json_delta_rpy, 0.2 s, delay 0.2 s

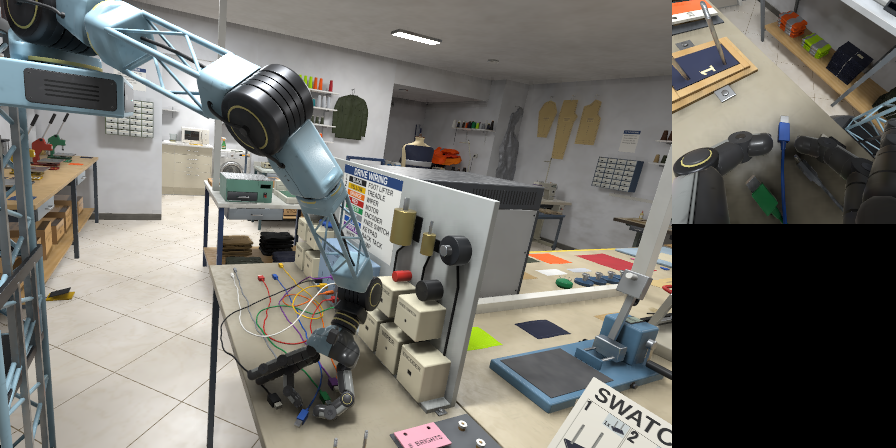R 504 -388 16, -57 -42 -71, -69 71 14, 25, tips 0 -25 157, 30 125 157, 0 23 160, -30 125 157. Base. Camera 230 -982 565, 43 87 -24, 90 -41 11

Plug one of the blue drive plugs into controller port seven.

{"arm": {"position": {"x": 0.0, "y": 0.1, "z": 0.3}, "grip": 0.16, "thumb": {"thumb_x": 0.0, "thumb_y": 0.9, "thumb_z": 0.0}, "middle": {"middle_x": 0.0, "middle_y": -1.5, "middle_z": 0.0}}}
